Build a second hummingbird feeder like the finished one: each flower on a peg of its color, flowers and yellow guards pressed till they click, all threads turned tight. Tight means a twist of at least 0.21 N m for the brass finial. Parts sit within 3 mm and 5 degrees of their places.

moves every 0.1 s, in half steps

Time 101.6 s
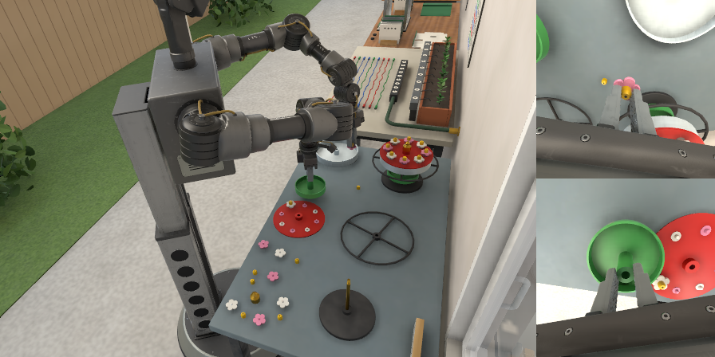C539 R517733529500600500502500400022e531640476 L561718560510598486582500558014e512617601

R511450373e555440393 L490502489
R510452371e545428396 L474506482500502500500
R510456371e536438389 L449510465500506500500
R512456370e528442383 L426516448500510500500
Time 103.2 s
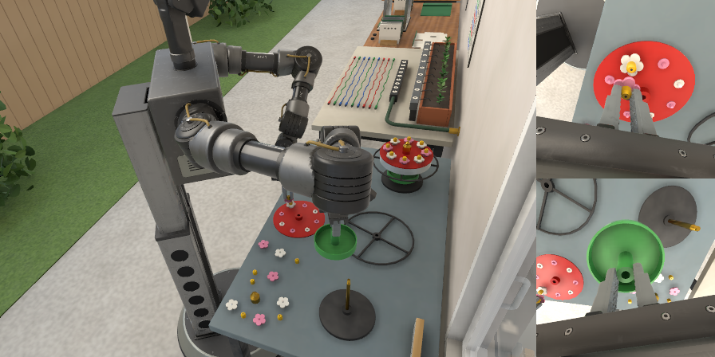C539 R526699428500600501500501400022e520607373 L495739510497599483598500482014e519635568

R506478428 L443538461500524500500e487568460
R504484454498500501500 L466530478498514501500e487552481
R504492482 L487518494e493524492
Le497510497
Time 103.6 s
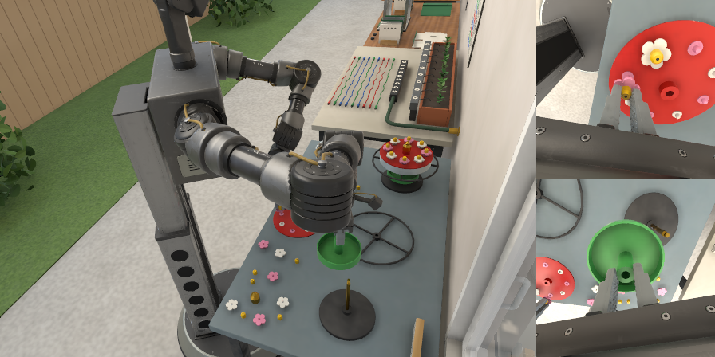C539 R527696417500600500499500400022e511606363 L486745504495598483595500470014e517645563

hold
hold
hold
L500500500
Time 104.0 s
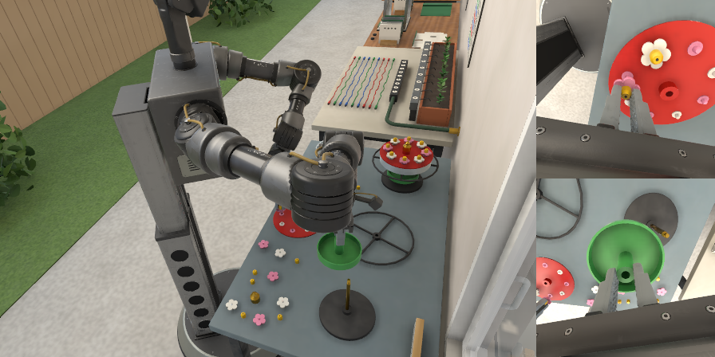C539 R527696417500600500499500400022e511606363 L486745504495598483595500470014e517645563

hold
R499498498 L501502502
R502500482 L503506501502498499500
R507502461 L503512501
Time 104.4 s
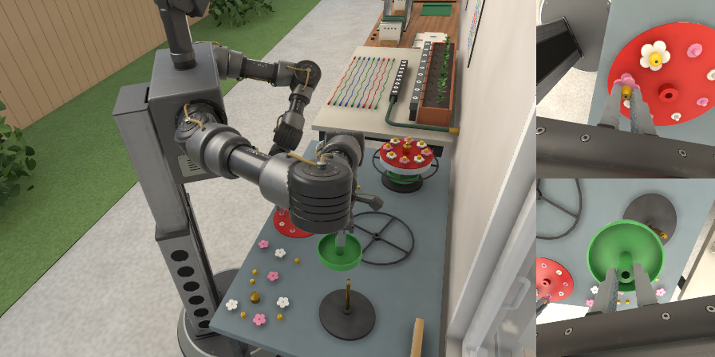C539 R528696416500600500500500400022e510607362 L487745505495598483596500470014e517646563

R513504431 L500516500500498500500
R517506413 L499518498
R515504418 L499524498
R510504441 L499528498
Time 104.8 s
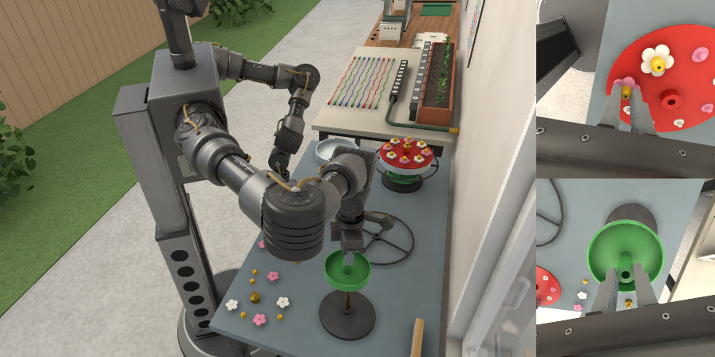C539 R531697400500600501499501400022e499611354 L487749504495598483596500471014e516649563

R506506470 L498522501
R503512490 L501518502
R502518499 L501504502
R503524501 L499490503
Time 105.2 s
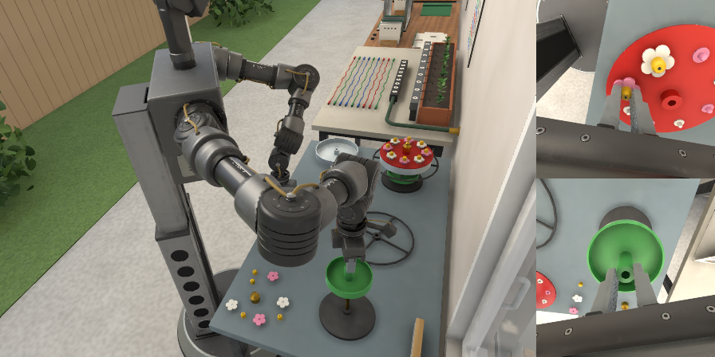C539 R531700398500600500499500400022e497612352 L487749504495598483596500471014e516649563

R503532501 L499488503
R501534502
R498524501
hold
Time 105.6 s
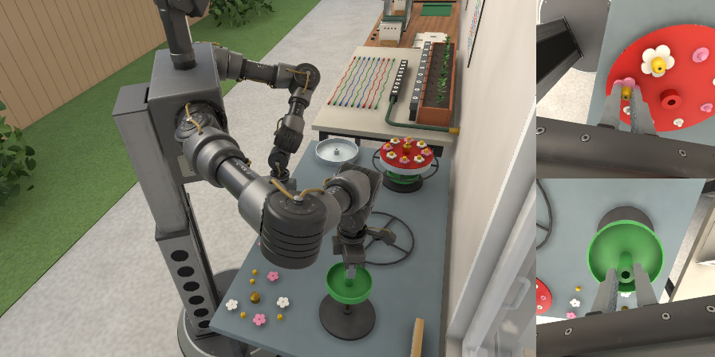C539 R531706398500600500499500400022e498615353 L487748504495598483596500471014e516648563

hold
hold
R498514501 L501504502
R498532501 L501508502500500500512
R498564501e516518509
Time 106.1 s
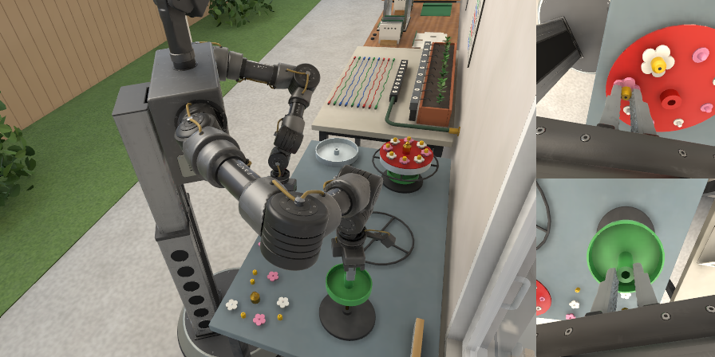C539 R531709398500600500499500400022e498616353 L487749505495598483596500471014e516649563

R500590500e524532513 L500502500
R500606500e525550516 Le500500500
R500604500
R500580500
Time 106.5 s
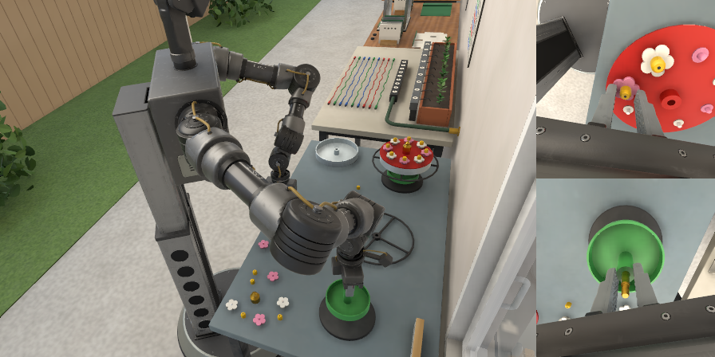C539 R531728398499600500499500400022e503624356 L487749504495598483596500471026e516649563

R500552500
R500524500 L498494501
R498508501499500498518 L501484502
L505470507
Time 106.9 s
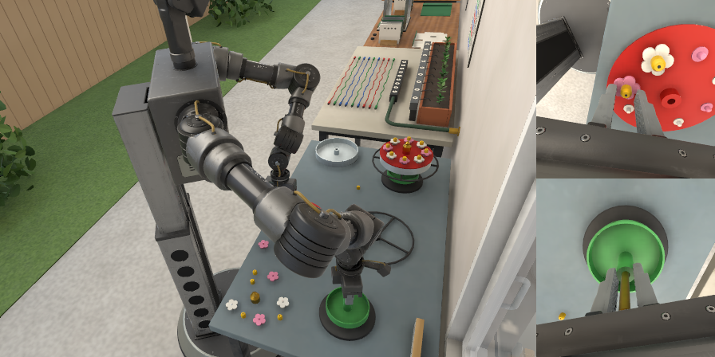C539 R531735398500600500499500400022e505627357 L487748505495598483596500471026e516648563

R500502500500500500500 L512462515
L526460535
L540464556502500499500
L549472571502502499500
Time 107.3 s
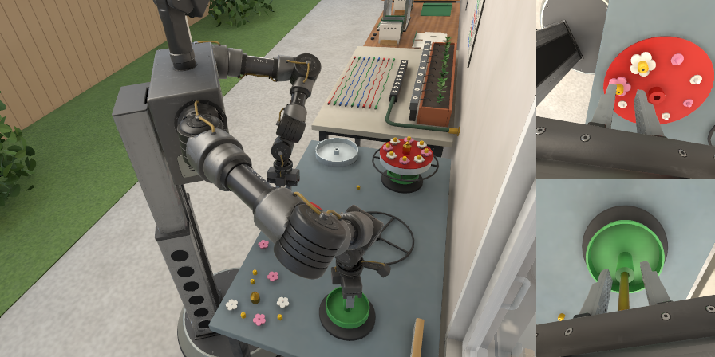C539 R531735398500600500499500400040e505627357 L490741509495599484596500471026e518641571

R499498503 L553478576502502499500e498454575
R498486501 L557482579504502499500
R500468500 L557486579506502498504
R500440500 L555490580506504498500
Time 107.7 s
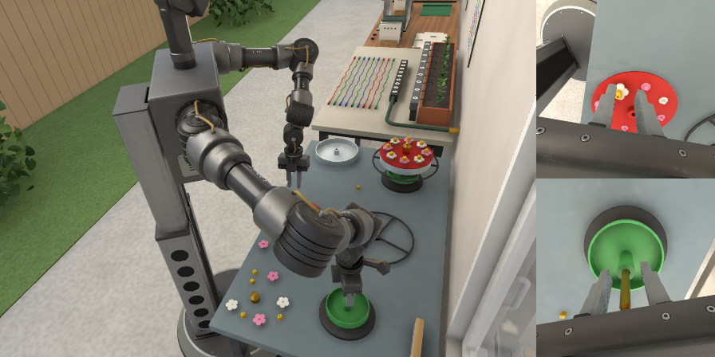C539 R531732398500600500499500400040e504626357 L502737526496599486595500470026e517632585

R500412500 L555490582504504499508
R501384502 L558492583504502499500e479480570
R501380508 L555494582506502498505e477492564
R515414535 L557496581506502498500
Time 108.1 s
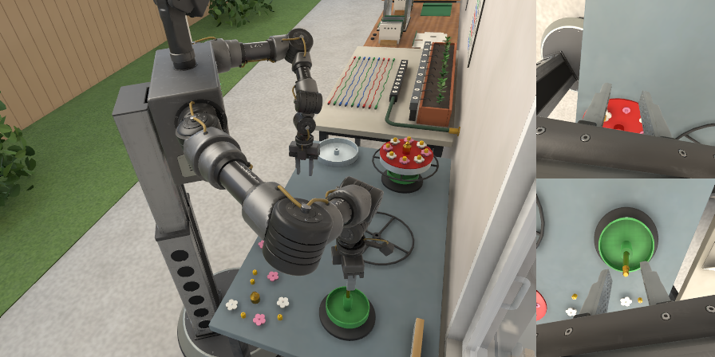C539 R531715398501600500499500400040e499618353 L512735540496599489595500468039e513629598

R533466567499498503504 L557498579506504498504
R549518593499498503500e600492576 L559500581506504498500e475502549
R557548605501498502507e606506593 L560502582506502498503
R558564607e600524598 L558504583504502499500
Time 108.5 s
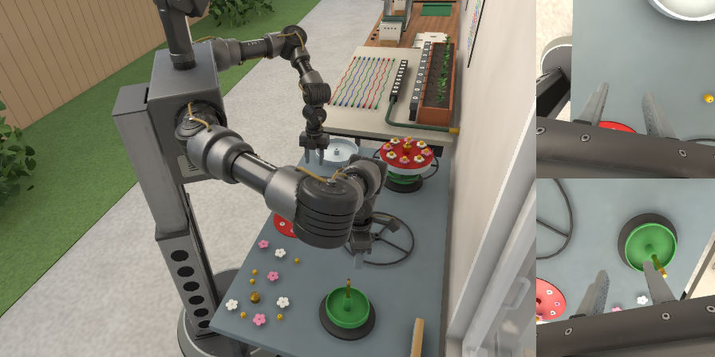C539 R539712414500600500500500400047e515616366 L524735558497600493594500466046e508628608

R555568603500498500503 L557502581504502499500
R554570602 L555504580506504498500
R554568602 L556504577e485512523
R557566605 L559508579505502496500e486520520
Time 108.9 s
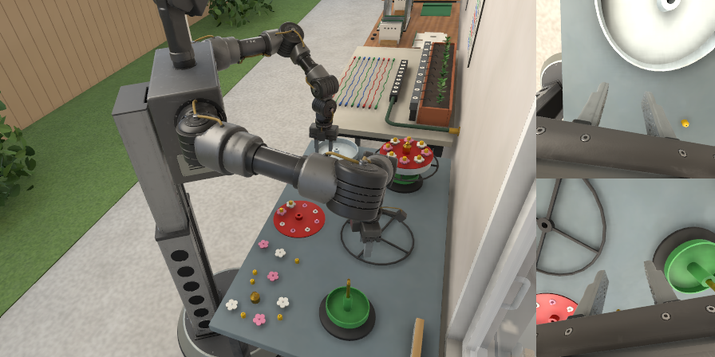C539 R550725434499600500501500400050e531625387 L536736574498600496593500463046e505627612

R559564608501498497500 L557512581506502498500
R559560610 L554514578506504498500
R558556607 L549514571
R551552599 L543516559503502497500
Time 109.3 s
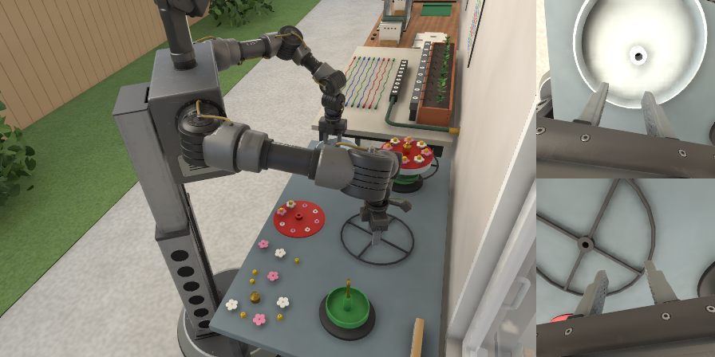C539 R562737455500600500502500400050e539634410 L546738589499600498592500462046e504630613

R542546587 L534520545
R529536562 L519518529
R517528534 L510516516502500499500
R506516511
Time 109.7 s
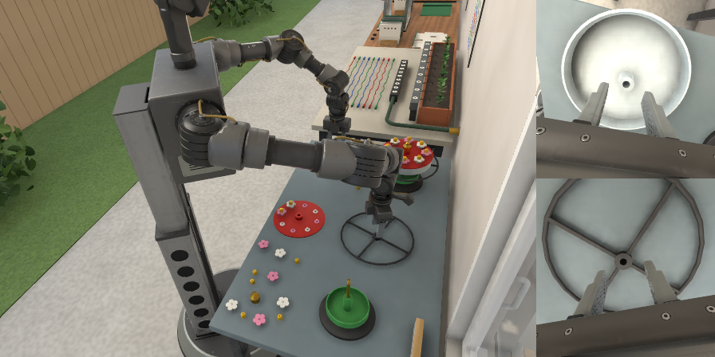C539 R568745469500600500502500400050e541641426 L551742596500600499592500461046e505634611

hold
R499500498500498500500 L499498498
R500500500500498500500
hold
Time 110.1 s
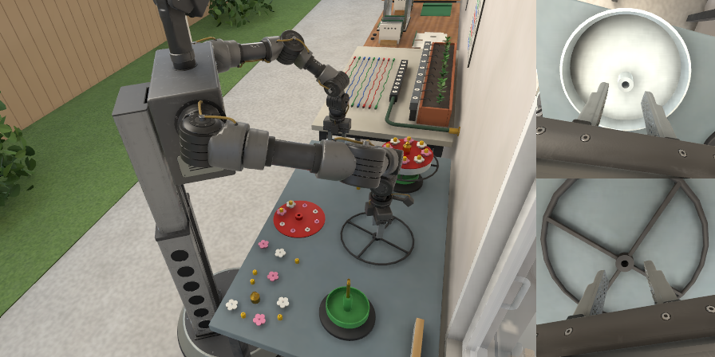C539 R568746469500600500503500400050e541642427 L551742596500600500592500461046e505634611

hold
R500512500 L500516500
R500528500500500500490 L501532502500500500489
R498542501 L499548503
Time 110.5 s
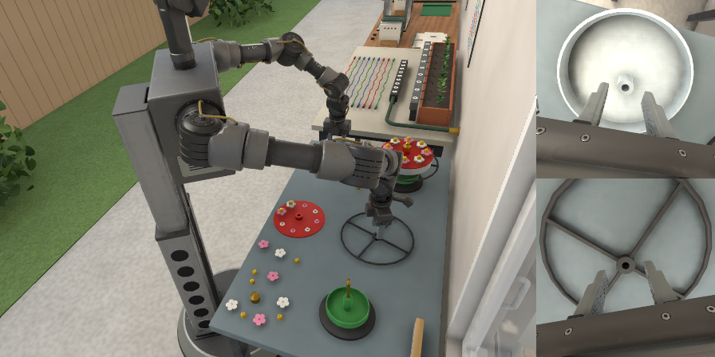C539 R568748469500600500503500400050e540644428 L551745596500600500592500461046e506636610

R500542500e493522515 L501548504
R500528500 L500534500
R500514500500502500460 L500516500502500499465e498520494
hold
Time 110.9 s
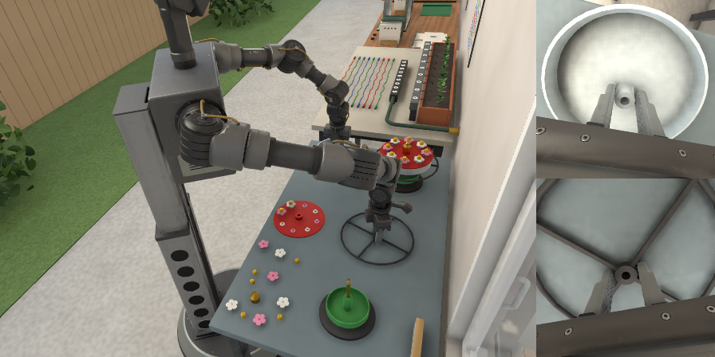C539 R568754469500600500503500400028e539647430 L552752596500600500592500461023e506642607

hold
L500500500
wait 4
R500498500 L500498500
R500488500 L500488500
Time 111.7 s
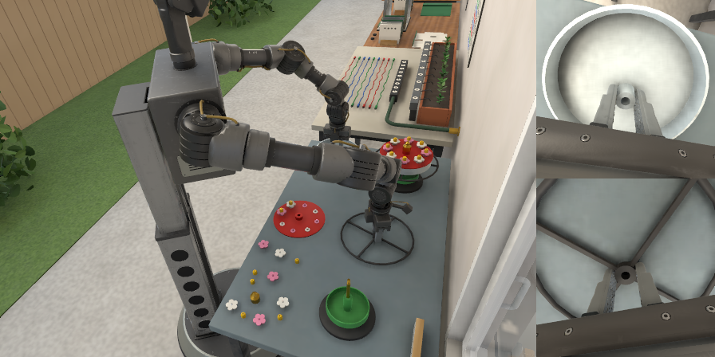C539 R568754469500600500502500400028e539647430 L552752597500600500592500461023e505643608

R499472498 L501472497
R491444488500498500500 L502442489
R482420475500494500500 L504418475
R470404452500490500500 L509402450
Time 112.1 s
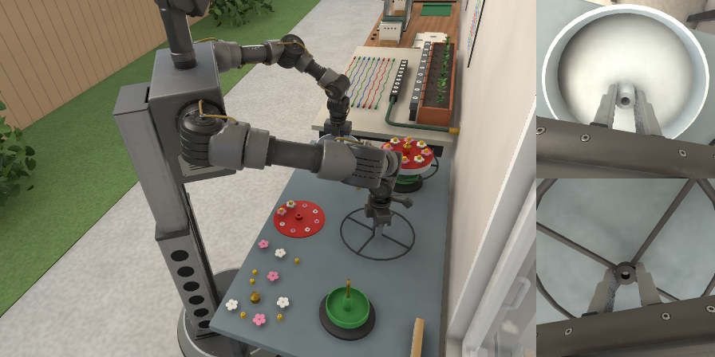C539 R567745467500600500504500400028e541640424 L552743595500600500592500462023e505636610

R457400435500486500500 L514398427
R448404421500484500500 L520404408
R444412416501484502500e476428394 L519412401
R442418411501484502500e468432395 L522422396
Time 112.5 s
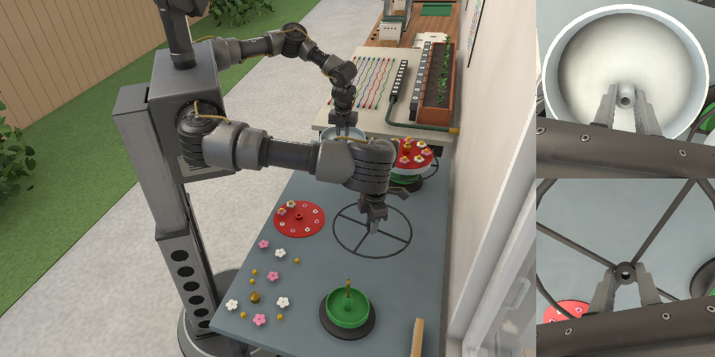C539 R558726453501600500514500401028e538626404 L555724579500600501592500462023e510625605

R439422407499482503500 L522426392
R435426404499482503500 L522430390e532456424
R433432405499482503500 L523432387
R431440399501482502500 L522436385
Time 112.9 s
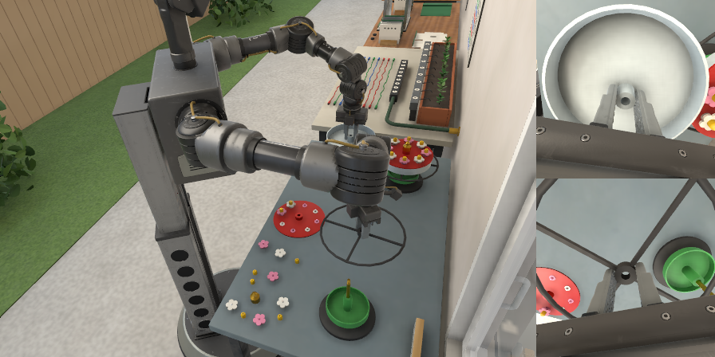C539 R546712435501600500526500403028e529615383 L560710557500600501592500462023e516616591

R431450398500482500500 L522442385
R437472404498484501500 L522448396
R445492418498486501500 L518456410e510466411
R463512445499490503500 L515470435e504468430
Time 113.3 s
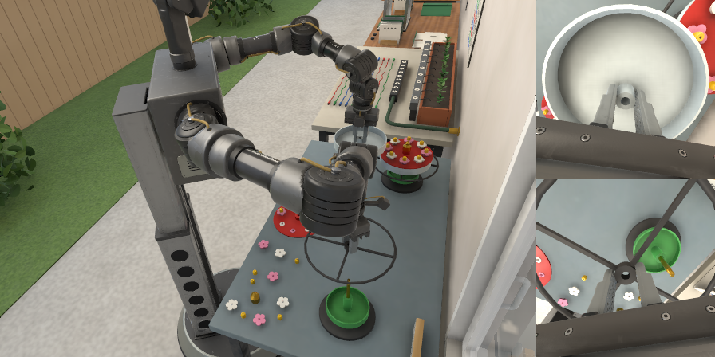C539 R533705416501600500536500407028e513613365 L564700536500600501592501461023e519611572

R482520473 L511480460
R495518493 L505492483
L503496497497500499500
hold
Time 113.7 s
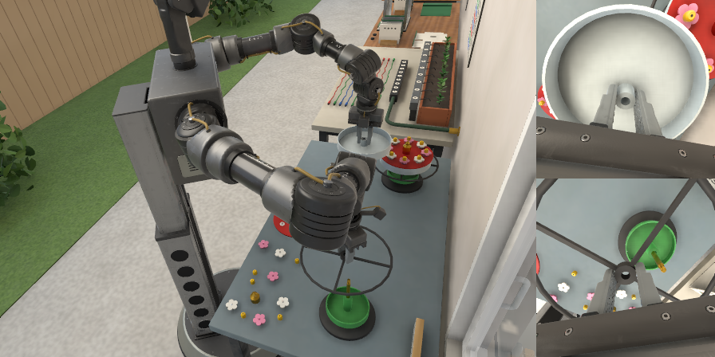C539 R531709413500600500538500408028e510615362 L566697531500600500592500461023e519608566

R498498501
R497498499500498500500
hold
L500500500
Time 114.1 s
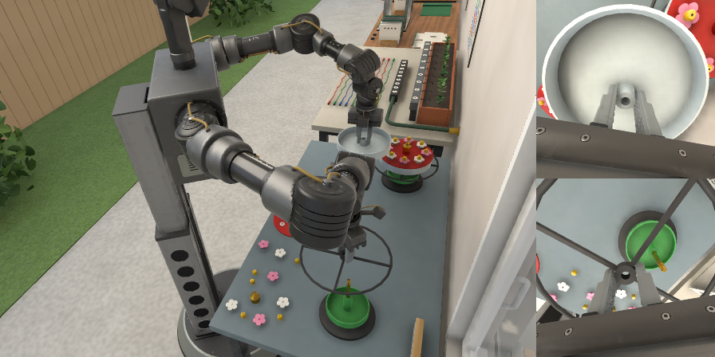C539 R531708413500600500539500408028e510615362 L566697530500600500592500461023e519608567

hold
hold
hold
L498498501
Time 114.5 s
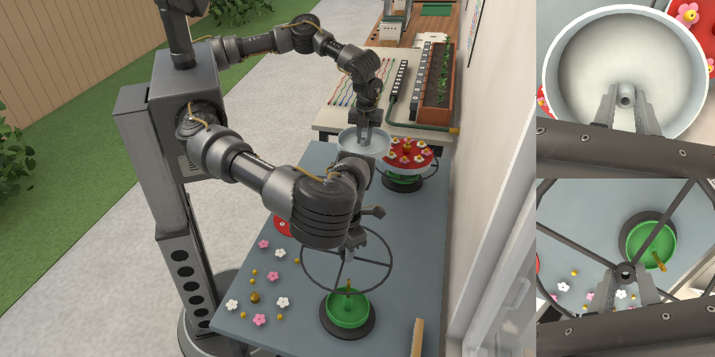C539 R531708413500600500539500408028e510615362 L566697531500600500592500461023e519608567

hold
hold
hold
R500500487
R500502470
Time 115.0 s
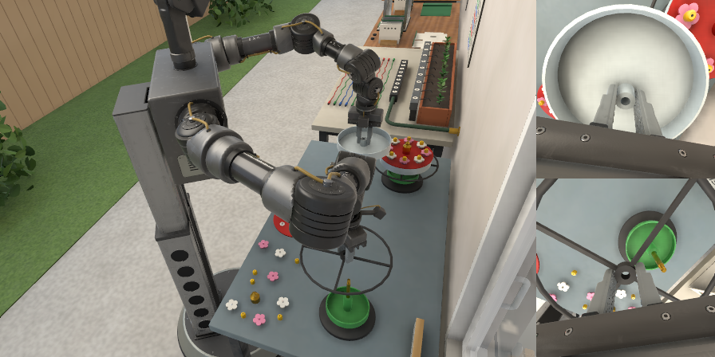C539 R531708413500600500539500408028e510615361 L566697531500600500592500461023e519608567

R500504447
R499506432
R500506436
R501506455
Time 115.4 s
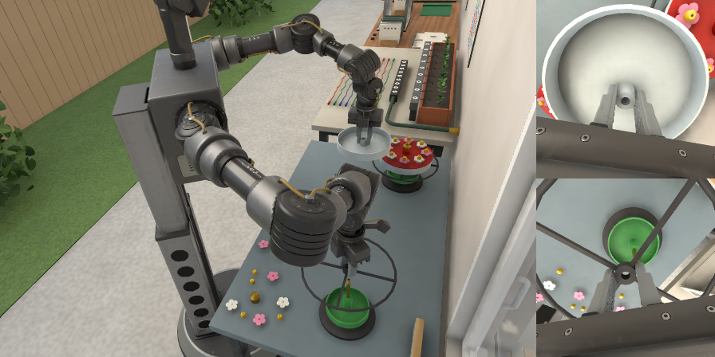C539 R531709402500600500539500408028e501617355 L566697531500600500592500461023e519608567

R501508478
R500512494 L501500504
R500516500e506498504
R500522500
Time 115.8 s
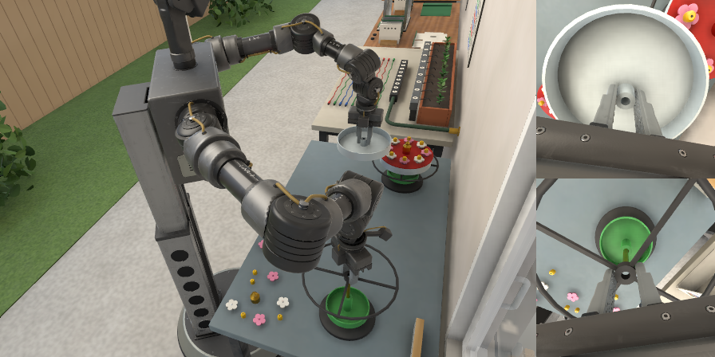C539 R531712398500600500539500408028e499618354 L566697531500600500592500461023e519608567

R500530500
R497536499
R498524501
R498510501
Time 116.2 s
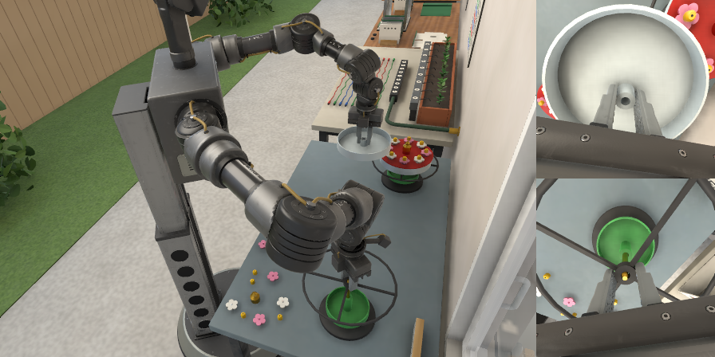C539 R531718398500600500539500408028e501619354 L566697531500600500592500461023e519608567

hold
hold
R500510500
R500526500
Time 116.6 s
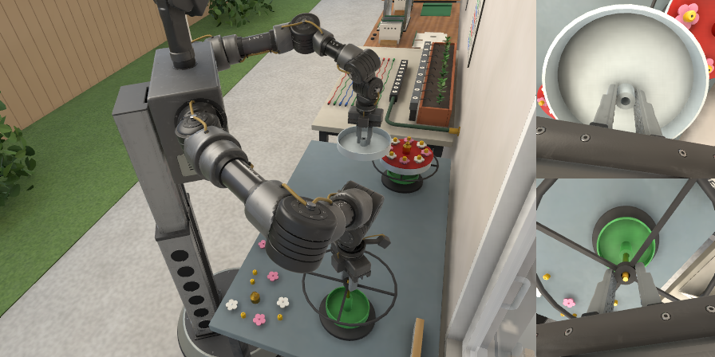C539 R531719398500600500539500408028e501620355 L566697531500600500592500461023e519608567

R500550500
R501562502
R498558501
R500540500
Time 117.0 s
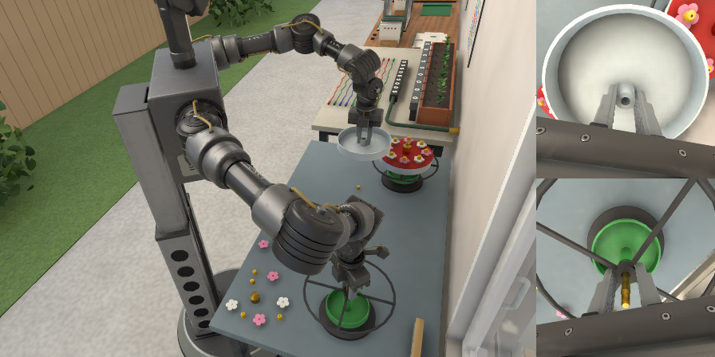C539 R531730398500600500539500408028e504625357 L566697531500600500592500461023e520608567

R498520501 L498498501
R498508501499500498517
hold
hold
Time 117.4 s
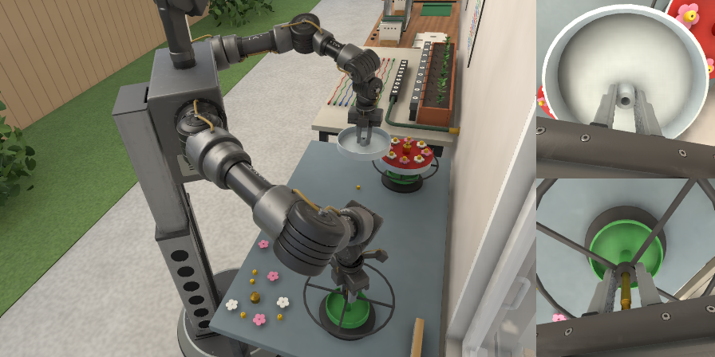C539 R531732398500600500539499408028e504626357 L566697531500600500592499461023e519608567

hold
hold
hold
R498496501
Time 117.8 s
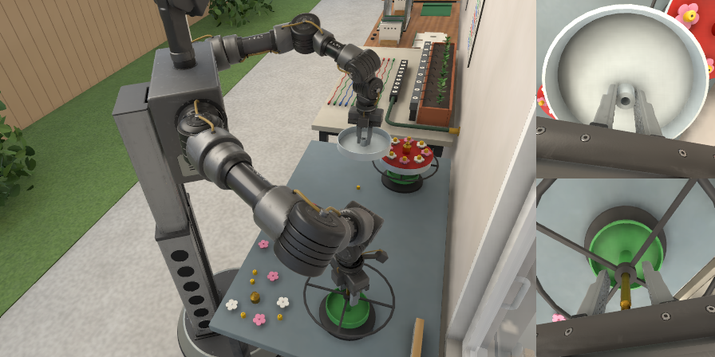C539 R531732398500600500539500408045e504626357 L566697531500600500592500461023e519608567

R500484500
R500466500
R500434500500502500500
R499404503e479456484 Le500502500
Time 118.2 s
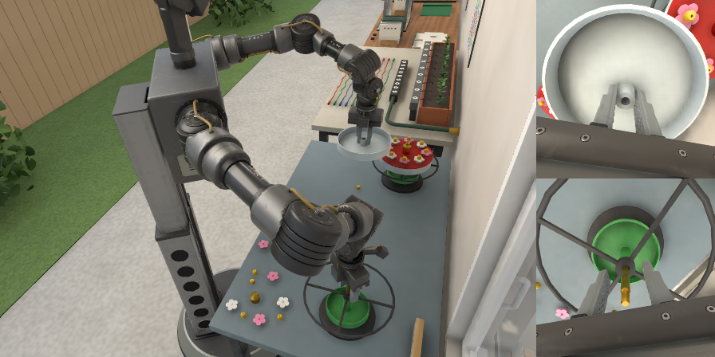C539 R531726398500600500539500408045e502623356 L566697531500600500592500461023e519608567

R499378509500504500500e477448485
R497376520501504502500e490448497
R493420562501506502500
R487476605499506503500
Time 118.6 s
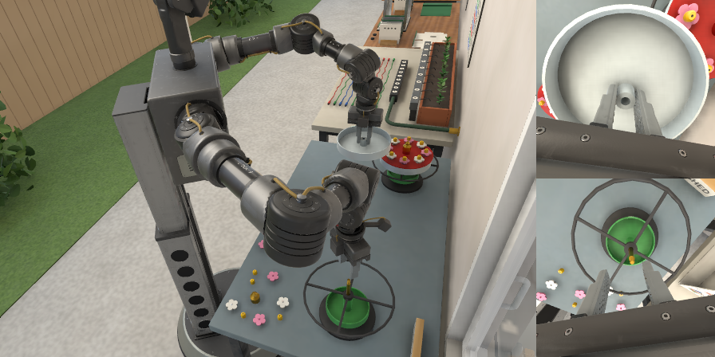C539 R531705403501600501536500407045e501614355 L565697531500600500592499461023e519608567

R481526628499506503500
R478548632500506500500e610518603
R472560627500506500500e607530612
R466562623500506500500e598542624
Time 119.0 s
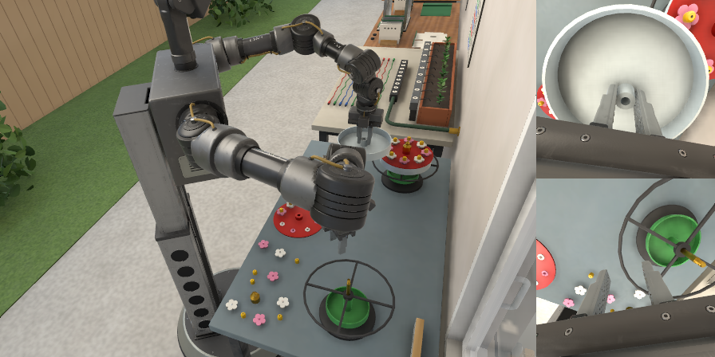C539 R527713428500600499532499405045e522617374 L566698531500600500592500461023e519609567

R465564621503506501500e583554627
R467572619503506501500e568568633
R474566610502506499500e552566624
R476558598502506499500e537554614
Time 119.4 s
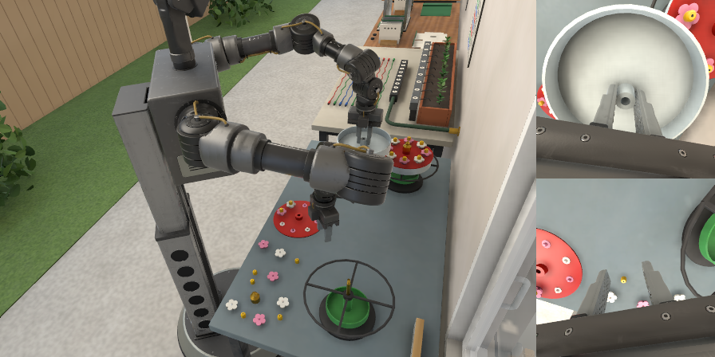C539 R520726451500600500528500404045e537628400 L566697531500600500592499461023e519608567

R479546571e522542584
R486528543e509528554
R492512518e502516523
R498504505e500506506
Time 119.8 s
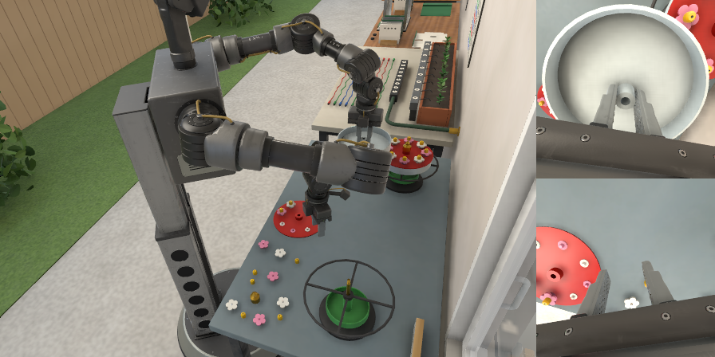C539 R518732461500600500526500403045e540634412 L566697531500600500592500461023e519608567

R500502500500500500500e500504500
R500500500
hold
hold
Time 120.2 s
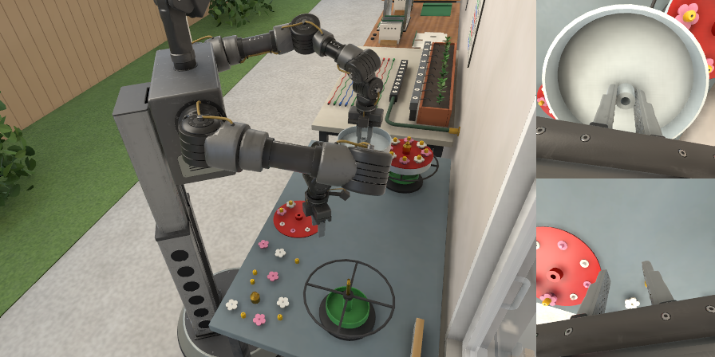C539 R517733461500600500526500403045e540635412 L566697531500600500592500461023e519608567

B500500498
B500500490
B500500479
B500500468
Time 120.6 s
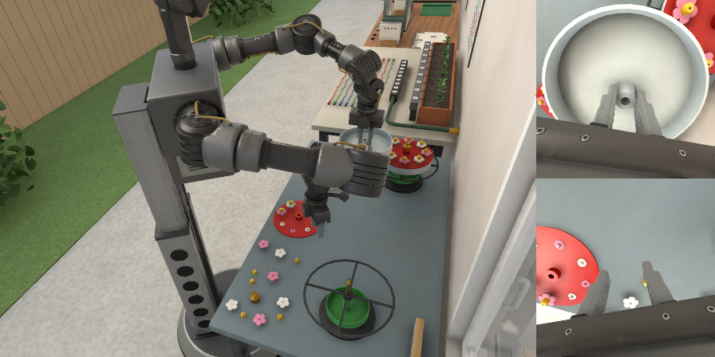C539 R516732459500600500524500403045e538635409 L567697527500600499591499459023e521608565

R499500496 L500498494 B500500458
B500500448
R499500496 B500500439
B500500432
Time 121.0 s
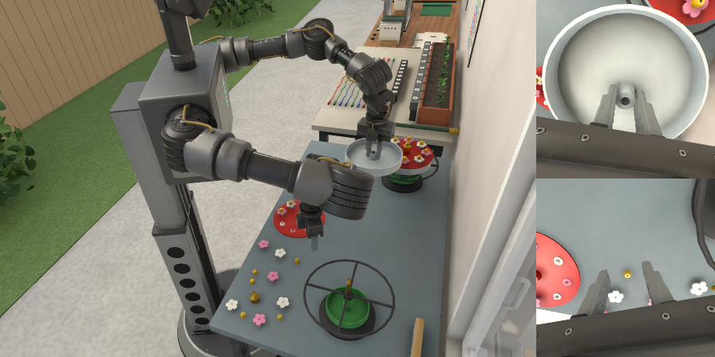C539 R510732445500600500510500400045e524635393 L570697505500600500584500446023e530608549

L499498498 B500500426
B500500422
B500500418
B500500416
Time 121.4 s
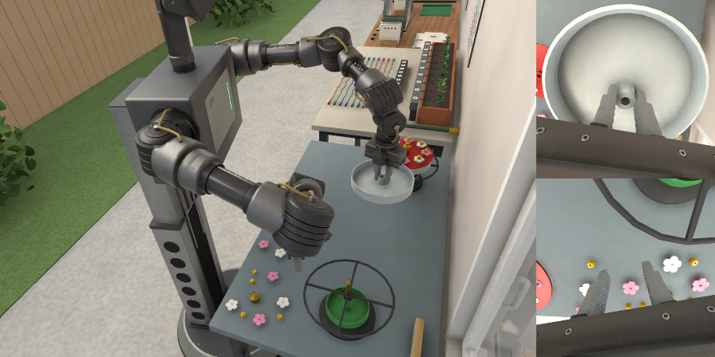C539 R499733429500600500490500400045e499635372 L569697476500600500573500431023e539608523

B500500417
B500500419
R498498501 B500500422
B500500425
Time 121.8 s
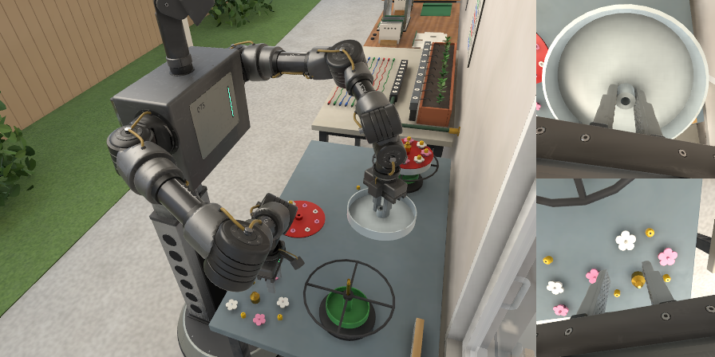C539 R481733411500600500467500406045e468635357 L560697441500600500554500416023e543608494

B500500432
B500500439
R501500502 B500500448
B500500457
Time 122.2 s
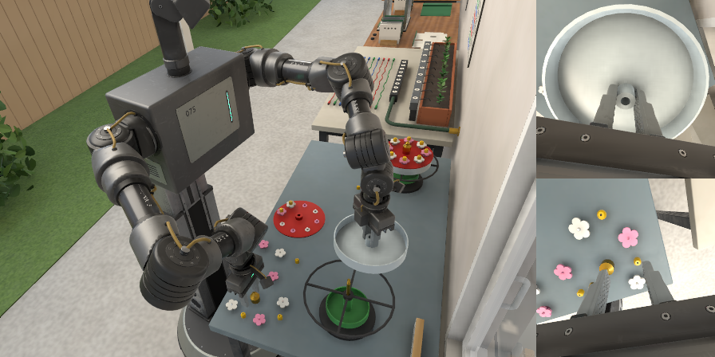C539 R462732400500600500448500415045e442635351 L546697413500600500535500406023e541608472

L501500504 B500500467
L501500504 B500500478
B500500489
R503500503 L504498505
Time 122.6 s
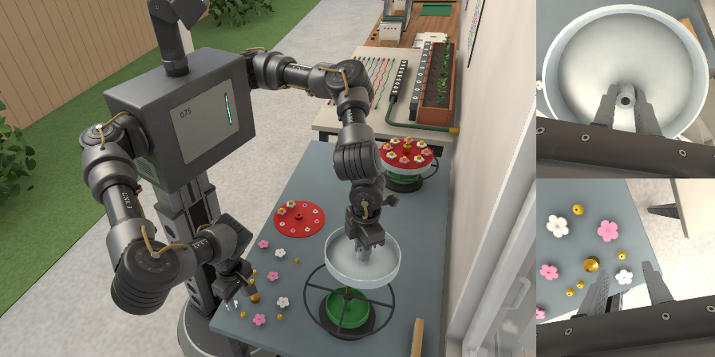C539 R455733398500600500442500419045e432635349 L540697404500600500528500404023e539609463

hold
hold
hold
hold
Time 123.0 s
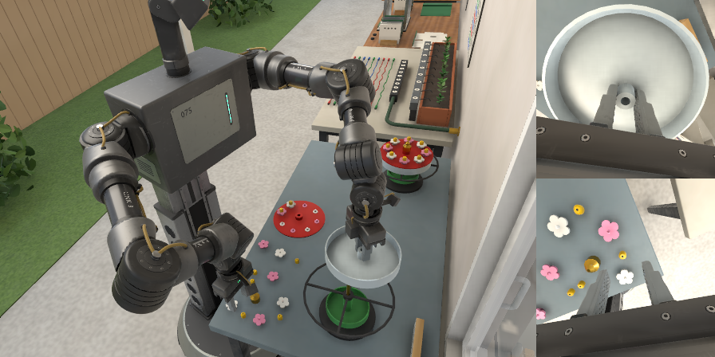C539 R456733398500600500442500419045e432635350 L540697405500600499528500404023e539608463

R503500509 L494502513500508500500
R511502524500500500503 L488508532500520500500
R523508547 L481520564500546500500
R534514564500500500506 L473528591501574502500
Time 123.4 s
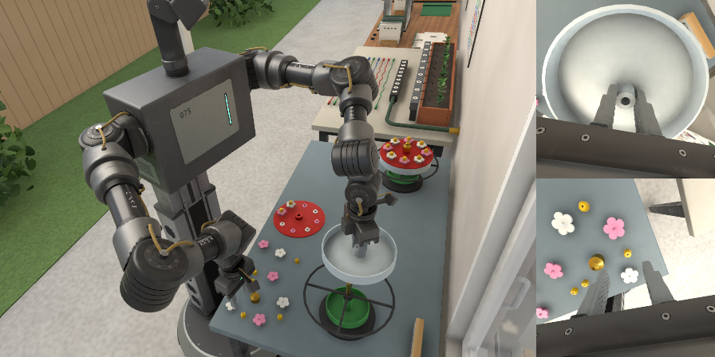C539 R458733402500600500442500419048e437637352 L538699410500600500514500401023e544608468

R535530568 L468532605501590502500
R530542559 L468530603501592502500
R517542536 L473522578500578500500e527490539
R508532516 L480514550502558499500e515488524
